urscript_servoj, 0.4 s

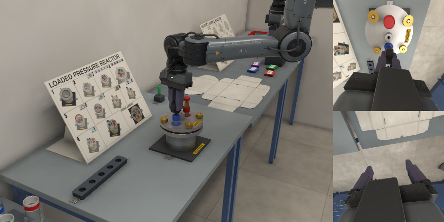R joints -40 12 -7 138 32 -98 -18, 200 -270 1099, 0 0 -100, 0 -100 0, 94. L joints -3 -3 29 95 -48 -92 -82, 372 355 998, 0 0 -100, -98 19 0, 17. Torso joints 727. Base. Camera -117 1363 1510, 42 -80 -43, -88 -47 1
servoj([-0.7004, 0.2039, -0.1284, 2.4089, 0.5510, -1.7071, -0.3169]) # right
rq_move(0) # right
servoj([-0.0521, -0.0573, 0.5097, 1.6637, -0.8363, -1.5987, -1.4372]) # left
rq_move(208) # left
set_torso([0.727])
set_base([0.000, 0.000, 0.0000])

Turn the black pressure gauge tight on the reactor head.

servoj([0.0097, -0.0321, 0.5629, 1.5940, -1.2249, -1.5987, -1.9975]) # left
rq_move(254) # left
set_base([0.000, 0.000, -0.0001])
